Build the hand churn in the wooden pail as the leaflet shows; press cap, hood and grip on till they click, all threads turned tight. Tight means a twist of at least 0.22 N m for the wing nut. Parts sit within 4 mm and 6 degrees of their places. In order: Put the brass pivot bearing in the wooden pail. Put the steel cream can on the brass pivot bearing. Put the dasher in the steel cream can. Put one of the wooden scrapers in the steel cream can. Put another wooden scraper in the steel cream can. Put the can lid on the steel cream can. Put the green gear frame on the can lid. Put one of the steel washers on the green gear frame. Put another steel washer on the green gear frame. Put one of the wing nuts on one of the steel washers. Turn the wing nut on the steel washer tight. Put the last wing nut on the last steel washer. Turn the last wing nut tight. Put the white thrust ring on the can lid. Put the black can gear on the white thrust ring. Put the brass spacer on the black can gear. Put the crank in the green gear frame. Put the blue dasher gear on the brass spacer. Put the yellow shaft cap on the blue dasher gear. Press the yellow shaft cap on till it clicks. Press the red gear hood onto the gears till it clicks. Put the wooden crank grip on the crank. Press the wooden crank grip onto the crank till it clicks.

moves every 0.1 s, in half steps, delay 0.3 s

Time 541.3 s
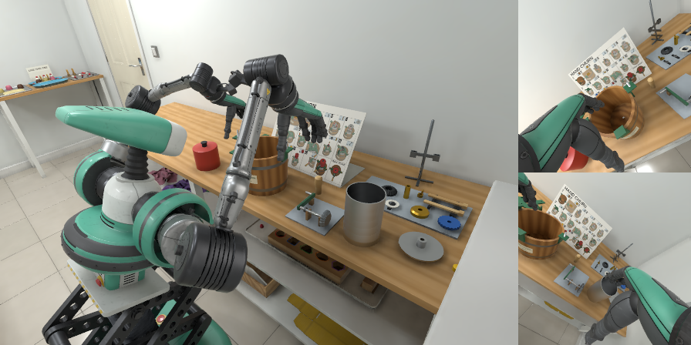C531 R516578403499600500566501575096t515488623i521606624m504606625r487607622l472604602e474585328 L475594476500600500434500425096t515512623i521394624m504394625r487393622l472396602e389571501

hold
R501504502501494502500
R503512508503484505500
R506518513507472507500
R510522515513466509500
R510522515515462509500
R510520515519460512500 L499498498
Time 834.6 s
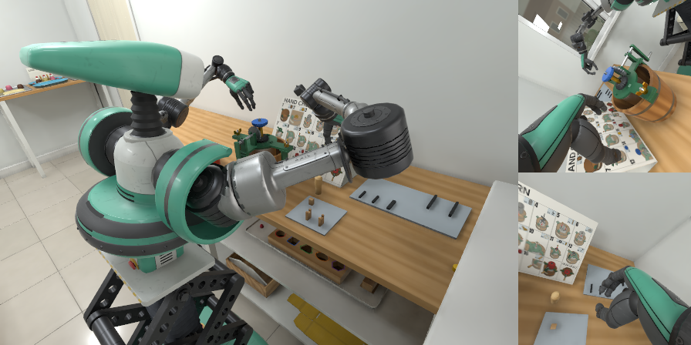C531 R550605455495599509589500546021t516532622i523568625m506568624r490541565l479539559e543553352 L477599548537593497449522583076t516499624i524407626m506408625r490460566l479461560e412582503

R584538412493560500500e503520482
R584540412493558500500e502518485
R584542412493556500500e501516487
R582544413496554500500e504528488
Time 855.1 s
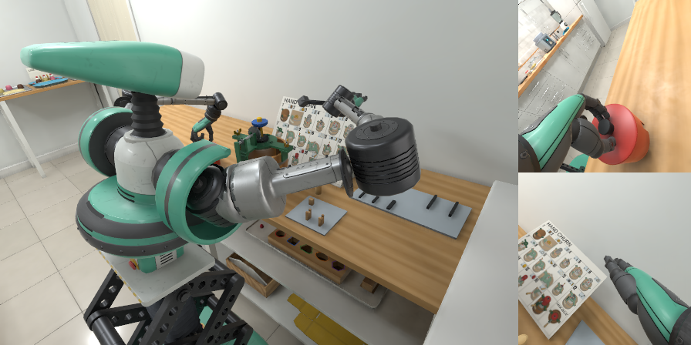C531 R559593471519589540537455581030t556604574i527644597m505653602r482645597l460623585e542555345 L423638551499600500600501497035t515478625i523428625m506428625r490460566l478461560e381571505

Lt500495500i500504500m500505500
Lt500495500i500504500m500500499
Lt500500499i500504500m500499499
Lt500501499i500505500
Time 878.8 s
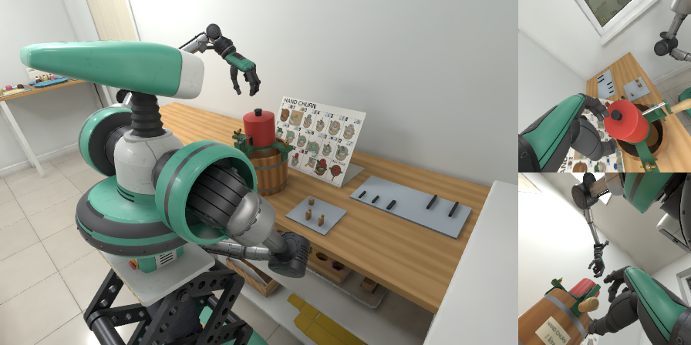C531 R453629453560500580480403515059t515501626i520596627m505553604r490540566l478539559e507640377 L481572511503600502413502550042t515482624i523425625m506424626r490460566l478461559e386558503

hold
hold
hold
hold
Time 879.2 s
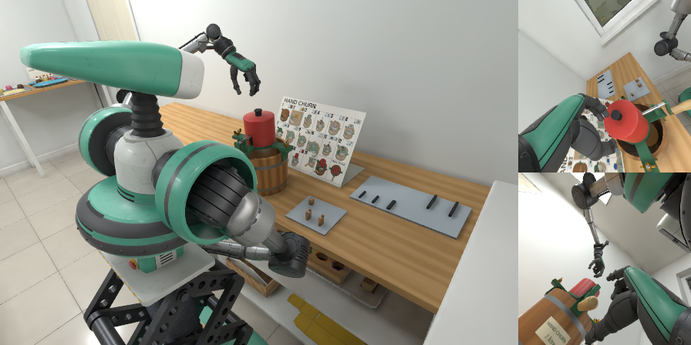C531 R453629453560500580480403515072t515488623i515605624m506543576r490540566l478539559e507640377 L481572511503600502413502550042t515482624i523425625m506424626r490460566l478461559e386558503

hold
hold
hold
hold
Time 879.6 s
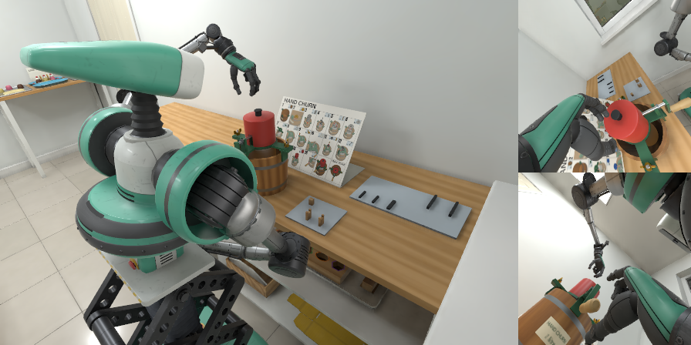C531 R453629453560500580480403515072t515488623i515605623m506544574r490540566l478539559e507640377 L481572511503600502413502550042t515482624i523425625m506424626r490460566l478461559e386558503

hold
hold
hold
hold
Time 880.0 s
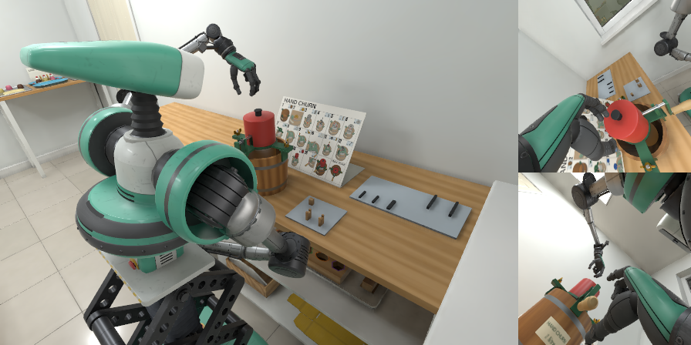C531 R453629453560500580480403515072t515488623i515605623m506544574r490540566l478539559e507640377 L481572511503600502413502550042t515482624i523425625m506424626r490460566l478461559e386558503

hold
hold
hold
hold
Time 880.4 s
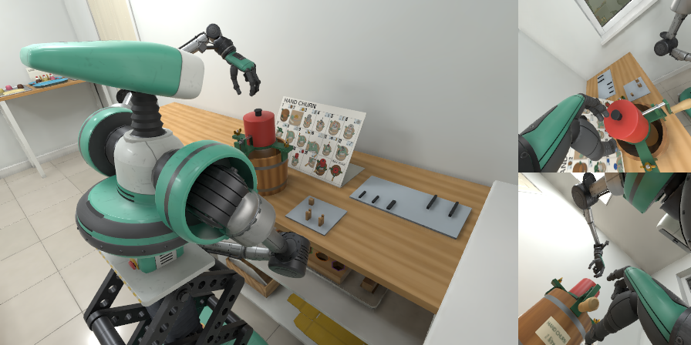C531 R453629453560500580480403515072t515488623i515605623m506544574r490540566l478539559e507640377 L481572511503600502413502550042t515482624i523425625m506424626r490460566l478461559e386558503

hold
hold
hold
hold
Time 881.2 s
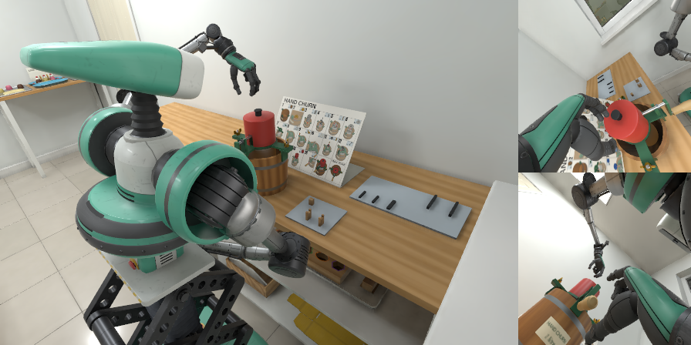C531 R453629453560500580480403515072t515488623i515605623m506544574r490540566l478539559e507640377 L481572511503600502413502550042t515482624i523425625m506424626r490460566l478461559e386558503

hold
hold
hold
hold
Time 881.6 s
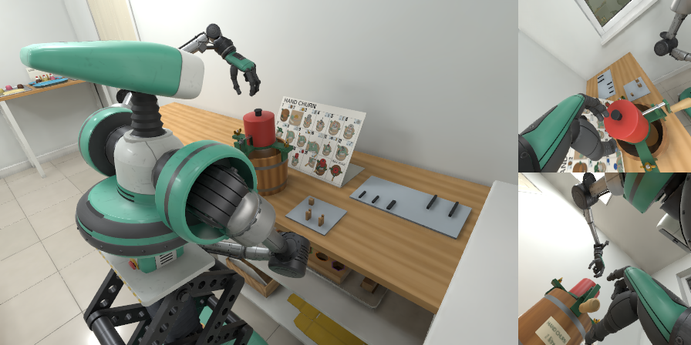C531 R453629453560500580480403515072t515488623i515605623m506544574r490540566l478539559e507640377 L481572511503600502413502550042t515482624i523425625m506424626r490460566l478461559e386558503

hold
hold
hold
hold
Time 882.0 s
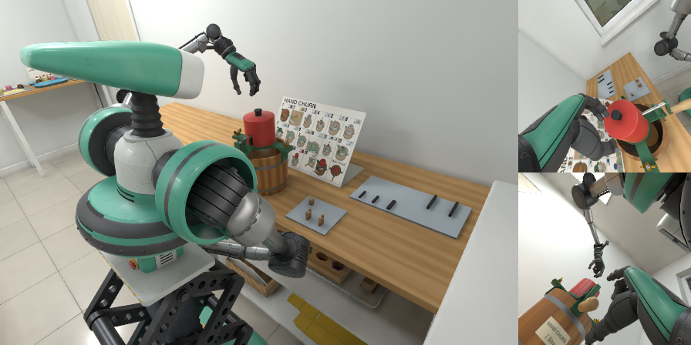C531 R453629453560500580480403515072t515488623i515605623m506544574r490540566l478539559e507640377 L481572511503600502413502550042t515482624i523425625m506424626r490460566l478461559e386558503

hold
hold
hold
hold
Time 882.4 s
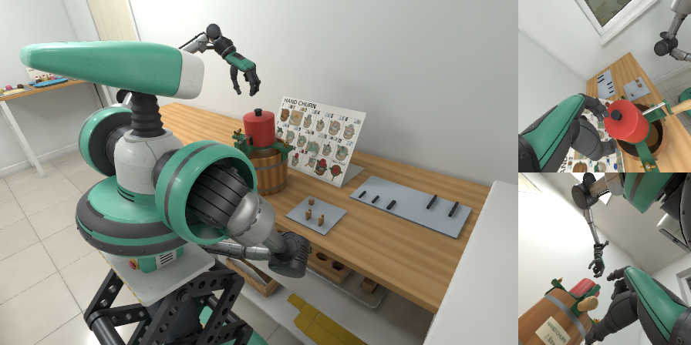C531 R453629453560500580480403515072t515488623i515605623m506544574r490540566l478539559e507640377 L481572511503600502413502550042t515482624i523425625m506424626r490460566l478461559e386558503

hold
hold
hold
hold
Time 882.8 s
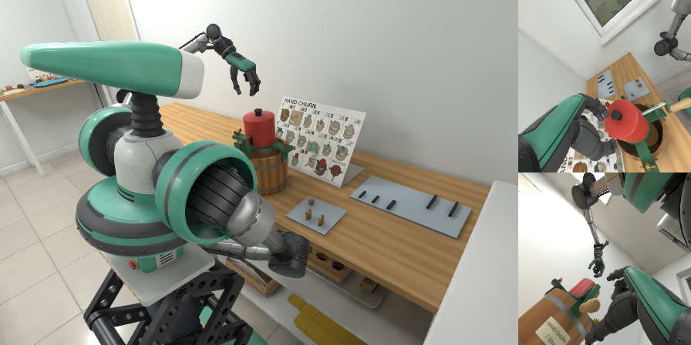C531 R453629453560500580480403515072t515488623i515605623m506544574r490540566l478539559e507640377 L481572511503600502413502550042t515482624i523425625m506424626r490460566l478461559e386558503

hold
hold
hold
hold
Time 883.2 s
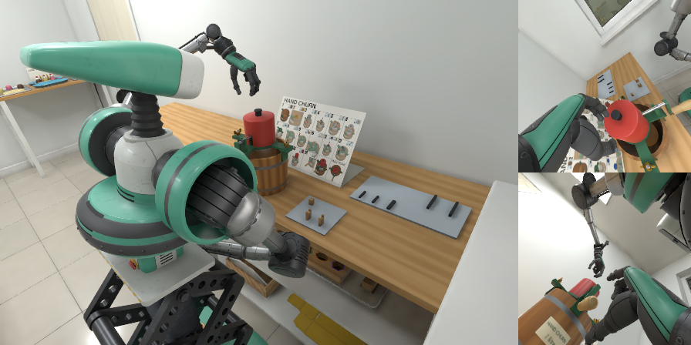C531 R453629453560500580480403515072t515488623i515605623m506544574r490540566l478539559e507640377 L481572511503600502413502550042t515482624i523425625m506424626r490460566l478461559e386558503

hold
hold
hold
hold
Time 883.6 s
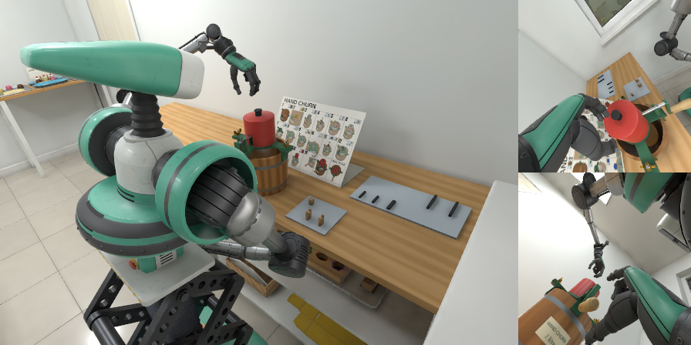C531 R453629453560500580480403515072t515488623i515605623m506544574r490540566l478539559e507640377 L481572511503600502413502550042t515482624i523425625m506424626r490460566l478461559e386558503

hold
hold
hold
R518506495t500502501i500494502
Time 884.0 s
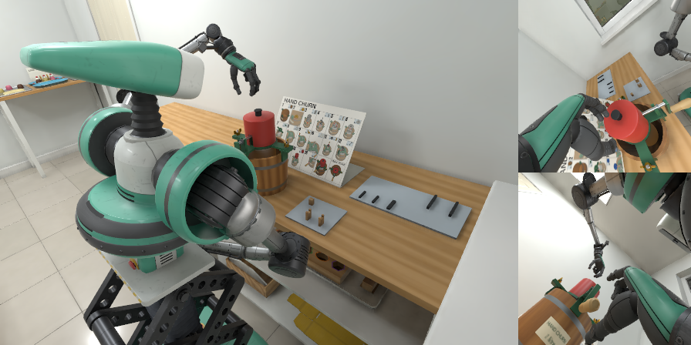C531 R453629453560500580480403515072t515488623i515605623m506544574r490540566l478539559e507640377 L481572511503600502413502550042t515482624i523425625m506424626r490460566l478461559e386558503

R535512492502498503500t500505501
R540512492506490513500
R533508493510482524500t500505501i500494501
R532506491512474535500t500514503i500484502m500500498r500500498l501500498
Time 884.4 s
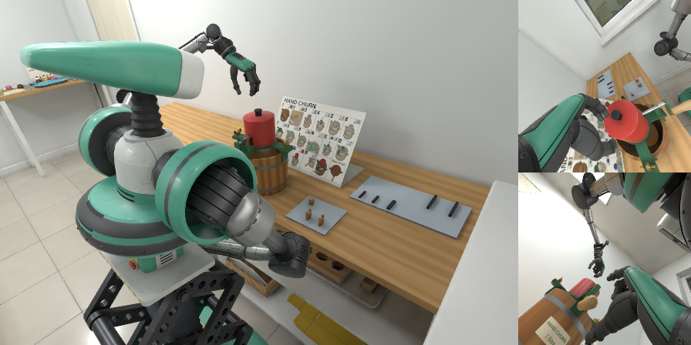C531 R454629453560500580480403515071t515488623i515604624m506544574r490540566l478539559e508640376 L481572511503600502413502550042t515482624i523425625m506424626r490460566l478461559e386558503

R532504491512470542500t500502501i500499500m500500499r500500499l501500500
R532502491513468546500t500510502i500492501m500500498r500500498l500500499
R532500494509466549500t500495499i500510499m500500501r500500501l500500501e537474479
R530498495507466548500t500495498e541470479
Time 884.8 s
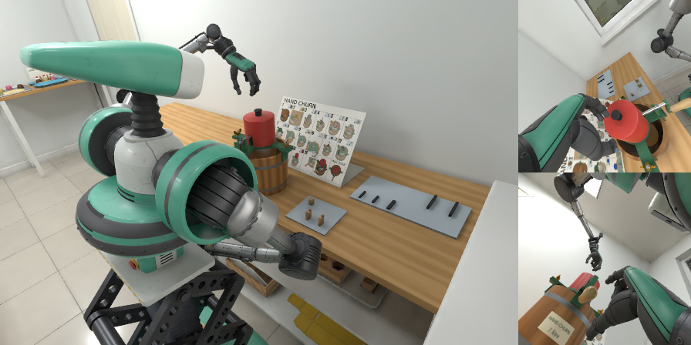C531 R461632452551503586493401508058t515496625i515593626m506544574r490540566l479539559e515637372 L481572511503600502413502550042t515482624i523425625m506424626r490460566l478461559e386558503

R530496495503466550500e539468475
R528496496500466549500
R528494496498466549500
R528494496495468548500
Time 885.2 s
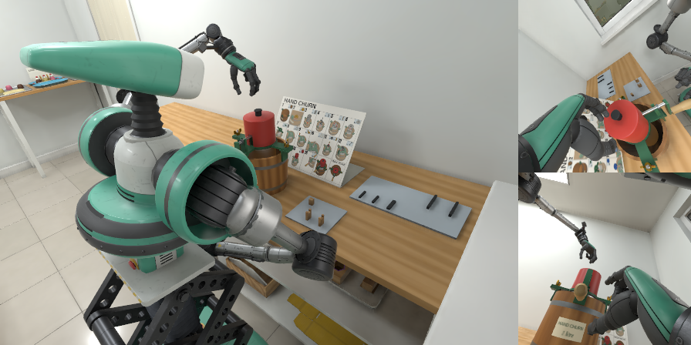C531 R467632451526510596525403503058t515497625i515597626m506544574r490540566l479539559e522631367 L481572511503600502413502550042t515482624i523425625m506424626r490460566l478461559e386558503

R528492496493468549500
R528492499489466547500
R526490500487466546500e539436457
R527488502484466546500e535430454
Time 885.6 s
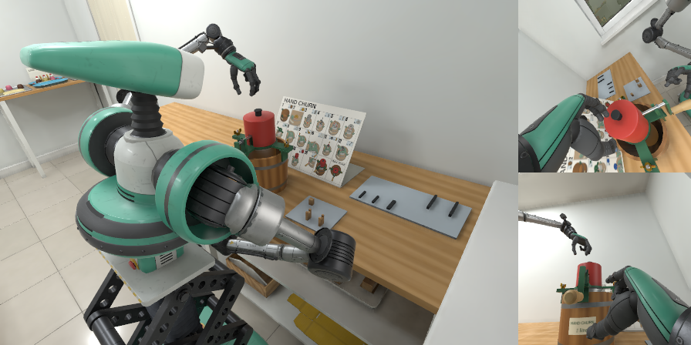C531 R471632450498516599555417514062t515495624i515599626m506544574r490540566l479539559e530624360 L481572511503600502413502550042t515482624i523425625m506424626r490460566l478461559e386558503

R525488503481468545500e528434447
R521488503482474535500e507464432
R512488504487480525500e481502417
R511492502488484519500e460526410
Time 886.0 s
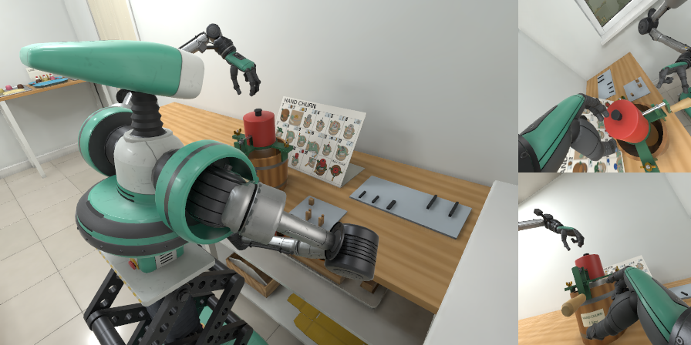C531 R476630450469519593572441536062t515495624i515599626m506544574r490540566l479539559e538612351 L481572511503600502413502550042t515482624i523425625m506424626r490460566l478461559e386557503

R512494500489486516500e452530417
R514492503486482519500e463514434
R515486509479476527500e488488463
R513482518474470533500e510472489
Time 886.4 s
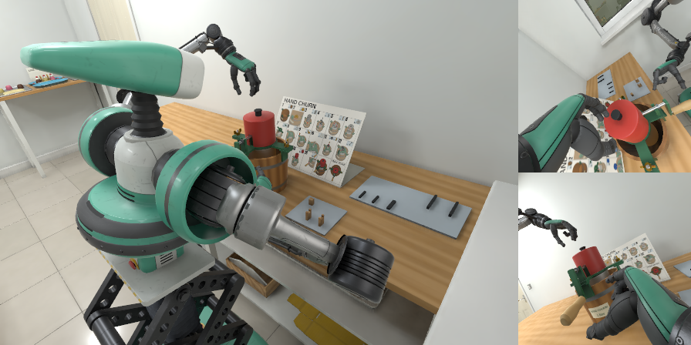C531 R478628451452520586575460552062t515495624i515599626m506544574r490540566l479539559e536609336 L481572511503600502413502550042t515482624i523425625m506424626r490460566l478461559e386557503

R502488522471470533500e520476513
R489494524476476525500e520488528
R479500523485486514500e513506532
R477502517494494506500
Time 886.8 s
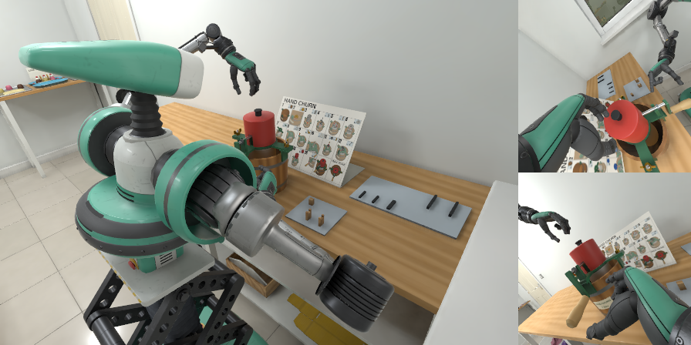C531 R480626452434521572571483569062t515494624i515599626m506544574r490540566l479539559e532609327 L481572511503600502413502550042t515482624i523425625m506424626r490460566l478461559e386557503

R486504509
R497502502
hold
hold
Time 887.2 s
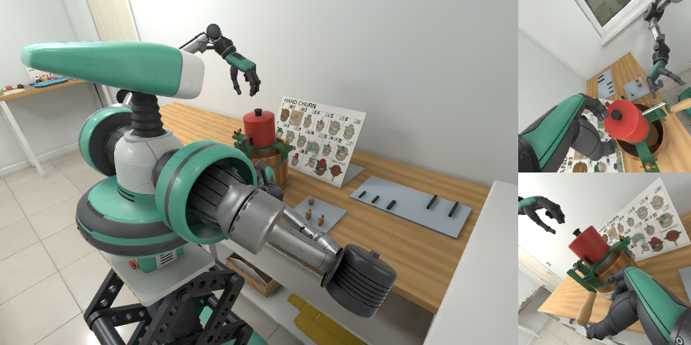C531 R477625456424520561563500578062t515494624i515599626m506544574r490540566l479539559e535609332 L481572511503600502413502550042t515482624i523425625m506424626r490460566l478461559e387558503

hold
hold
hold
hold
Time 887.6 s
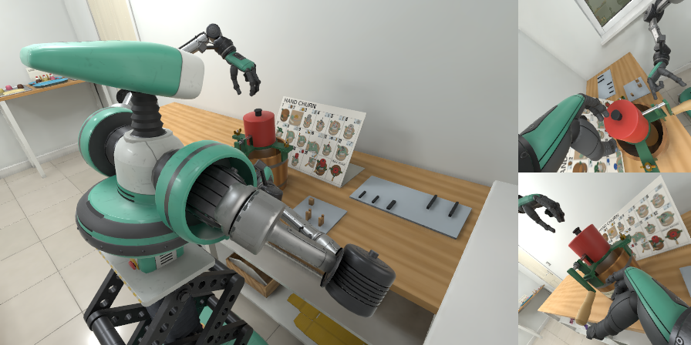C531 R476626457424520561563500578062t515494624i515599626m506544574r490540566l479539559e535609333 L481572511503600502413502550042t515482624i523425625m506424626r490460566l478461559e387558503

hold
hold
hold
hold
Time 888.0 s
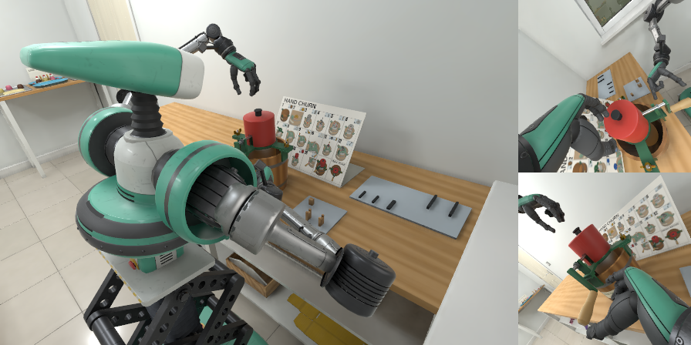C531 R476626457424520561563500578062t515494624i515599626m506544574r490540566l479539559e535609333 L481572511503600502413502550042t515482624i523425625m506424626r490460566l478461559e387558503

hold
hold
hold
hold
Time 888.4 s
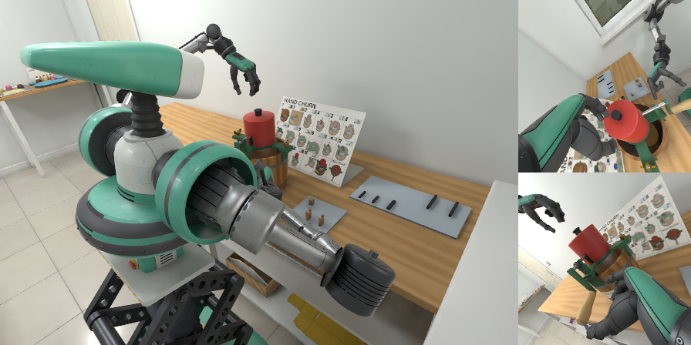C531 R476626457424520561563500578062t515494624i515599626m506544574r490540566l479539559e535609333 L481572511503600502413502550042t515482624i523425625m506424626r490460566l478461559e387558503

hold
hold
hold
hold
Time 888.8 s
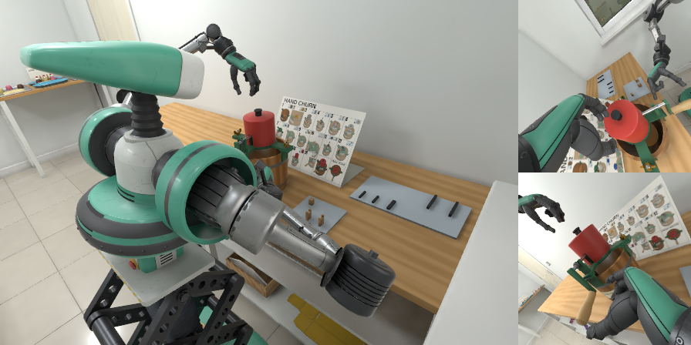C531 R476626457424520561563500578062t515494624i515599626m506544574r490540566l479539559e535609333 L481572511503600502413502550042t515482624i523425625m506424626r490460566l478461559e387558503

hold
hold
hold
hold
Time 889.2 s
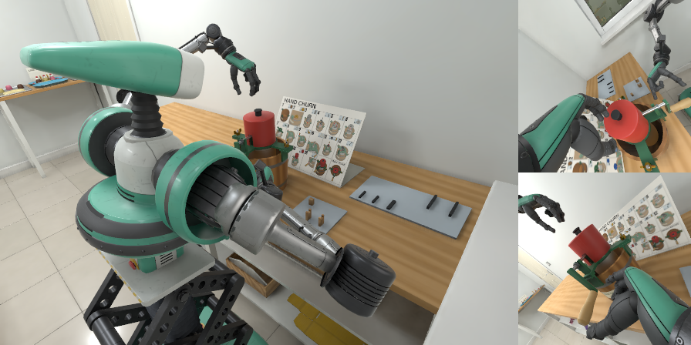C531 R476626457424520561563500578062t515494624i515599626m506544574r490540566l479539559e535609333 L481572511503600502413502550042t515482624i523425625m506424626r490460566l478461559e387558503

hold
hold
hold
hold
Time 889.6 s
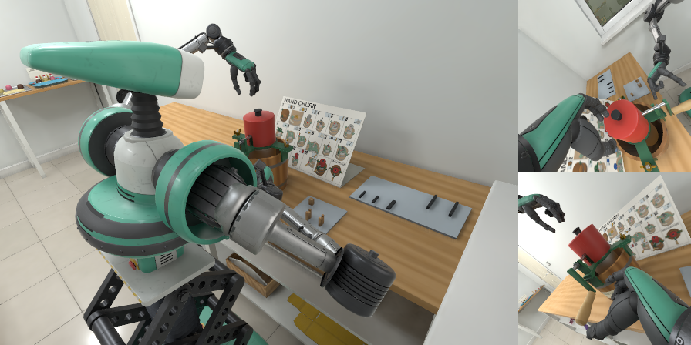C531 R476626457424520561563500578062t515494624i515599626m506544574r490540566l479539559e535609333 L481572511503600502413502550042t515482624i523425625m506424626r490460566l478461559e387558503

R488504510
R473508522502500499500e490536525
R466510529503500498500e485546536
R466510529502500496500e486540535
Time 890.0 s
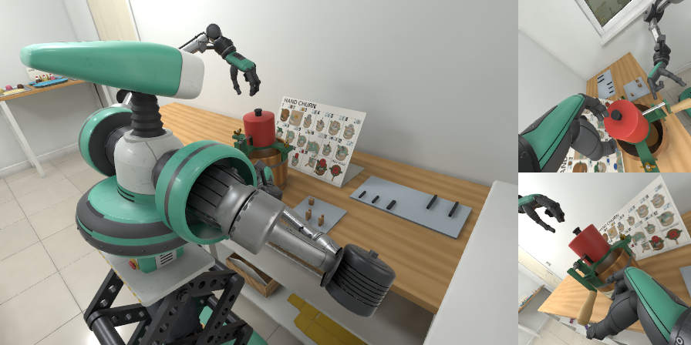C531 R476626457424520561563500578062t515494624i515599626m506544574r490540566l479539559e535609333 L481572511503600502413502550042t515482624i523425625m506424626r490460566l478461559e387558503

R472508523
R480506517
R486506511
R488504510
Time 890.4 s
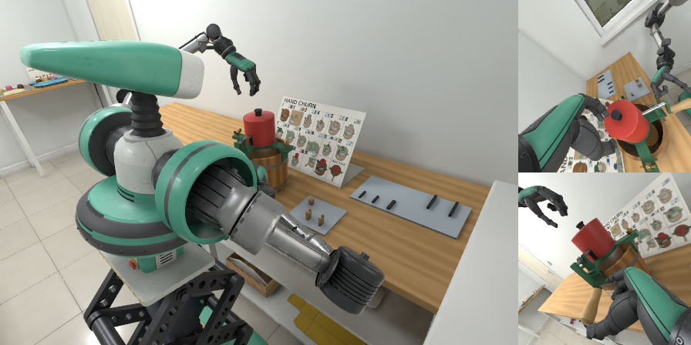C531 R470628462424520562563498578062t515494624i515599626m506544574r490540566l479539559e533617339 L481572511503600502413502550042t515482624i523425625m506424626r490460566l478461559e386557503

R486502509
R489502509
hold
R498500501
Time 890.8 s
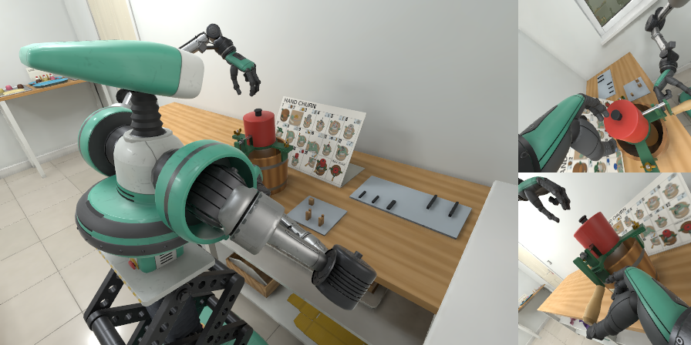C531 R467629464424521562563497578062t515494624i515599626m506544574r490540566l479539559e531620344 L481572511503600502413502550042t515482624i523425625m506424626r490460566l478461559e386557503

hold
Rt500506500i500497500
hold
Rt500505500i500499500
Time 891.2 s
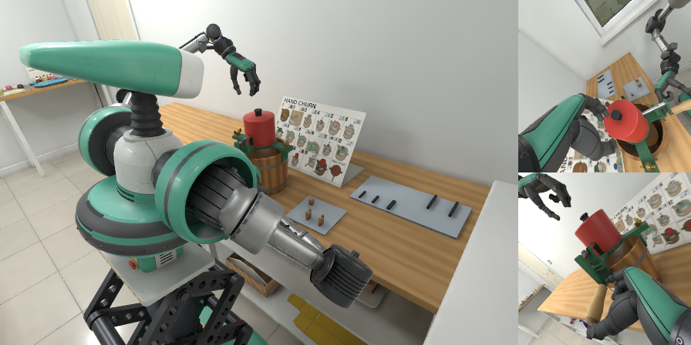C531 R465629466424521562563498578063t515494624i515600626m506544574r490540566l479539559e531621345 L481572511503600502413502550042t515482624i523425625m506424626r490460566l478461559e386557503

Rt500506500i500502500
Rt500506500
Ri500495501
Rt500517500i500480502m500500498r500500498l500500499
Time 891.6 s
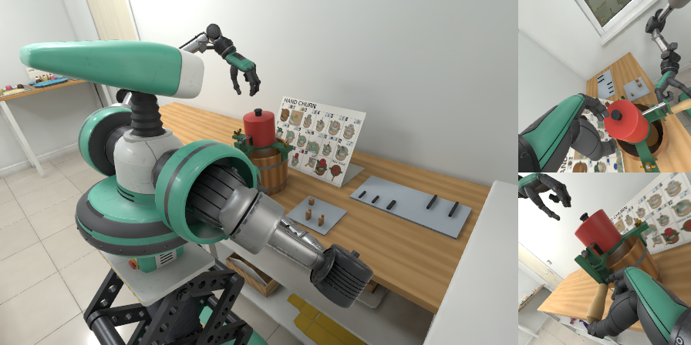C531 R465629466424521562563498578056t515500624i515598625m506544574r490540566l479539559e531621345 L481572511503600502413502550042t515482624i523425625m506424626r490460566l478461559e386557503

Rt501533497i502464500m500500497r500500497l500500497
Rt502545493i503454497m500500497r500500497l501500497
Rt502545492m500500497r500500497
Rt501546490i503455495m500500497r500500497l501501498
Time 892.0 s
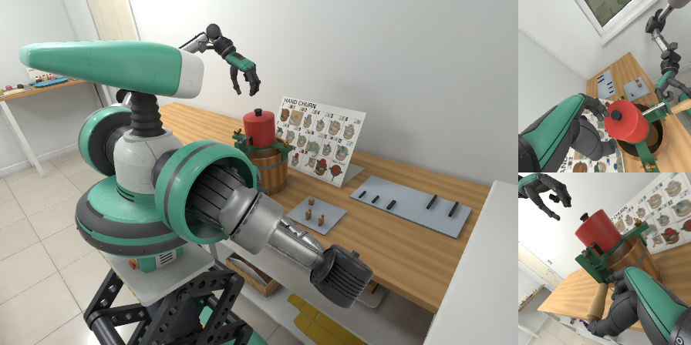C531 R465629466424521562563497578054t516503624i515599626m506544574r490540566l479539559e531621345 L481572511503600502413502550042t515482624i523425625m506424626r490460566l478461559e386557503

Rm500500497r500500497l500500498
Rm500500497r500500497l500500498
Rt501544491i504454495m500500497r500500497l500500498
Rt500544491m500500497l500501498
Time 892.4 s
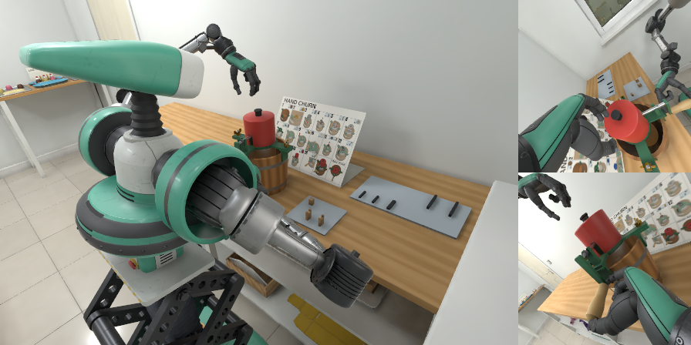C531 R465629466424521562563498578050t517505625i515596626m506544569r490540562l479540556e531621345 L481572511503600502413502550042t515482624i523425625m506424626r490460566l478461559e386557503

Rt500545490m500500497r500501498l500501498
hold
Rm500501498r500501499l500501499
Rr499501499l500501499
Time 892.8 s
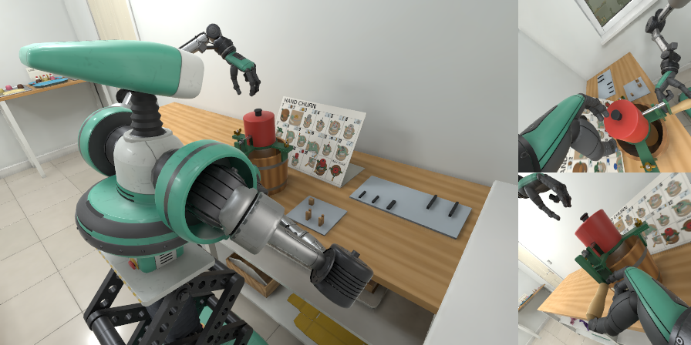C531 R465629466424521562563498578050t517505625i515596626m506544566r490540558l479540553e531621345 L481572511503600502413502550042t515482624i523425625m506424626r490460566l478461559e386557503

hold
Rr500501499
Rr500501499
Rt500545490r500502499
hold
hold
hold
Rt499545490
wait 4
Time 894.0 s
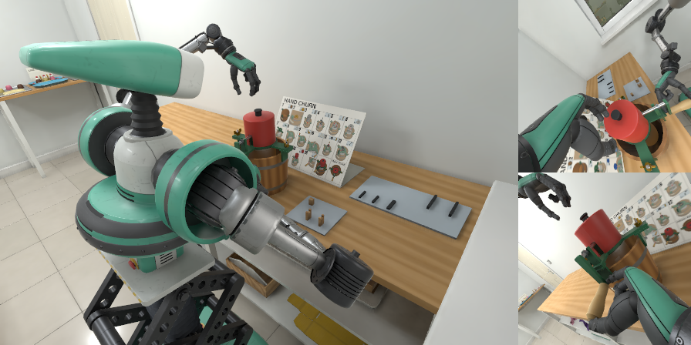C531 R465629466424521562563498578051t516505625i515596626m506545563r490543556l478542551e531621345 L481572511503600502413502550042t515482624i523425625m506424626r490460566l478461559e386557503

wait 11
Ri504453495
hold
hold
Rt500544491
hold
hold
hold
hold
hold
R500498500500500500500
R500496500498498501500
R500496500497498502500
hold
R500496500498500501500
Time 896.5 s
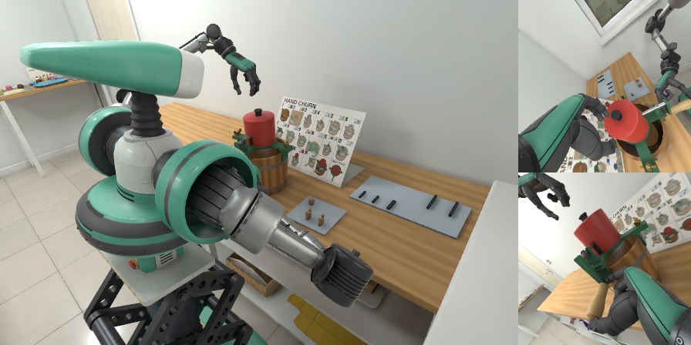C531 R466629466424521561563499578051t516505625i516596626m506545563r490543556l478542551e531621345 L481572511503600502413502550042t515482624i523425625m506424626r490460566l478461559e386557503

Ri502453495
Rt502544491
hold
Rt503544491
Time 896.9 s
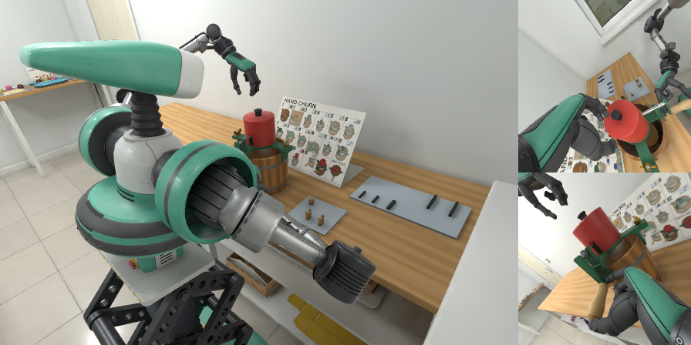C531 R465629466423521560562502578051t514505625i516597626m506545563r490543556l478542551e532620346 L481572511503600502413502550042t515482624i523425625m506424626r490460566l478461559e386557503

Rt504544491
hold
hold
hold
hold
hold
hold
hold
Rt504544491
hold
hold
hold
Rt505544491
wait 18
Rt504542492i502455496
Rt502521499i501478502
Rt500499500i501500500
Ri501501500
Rt500499500i500502500
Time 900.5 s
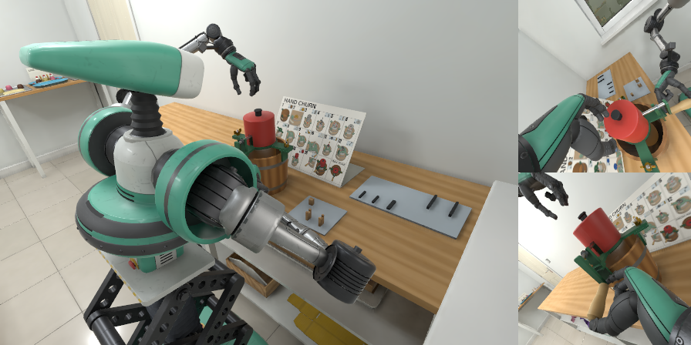C531 R466628466423521560562501578051t515505625i515597626m506545563r490543556l478542551e532620346 L481572511503600502413502550042t515482624i523425625m506424626r490460566l478461559e386557503

Rt501499500i500501500
Rt501498500i500502500
Rt500490499i500506498m500499505r500500503l500500502
Rt500489499m500498507r500498506l501498505
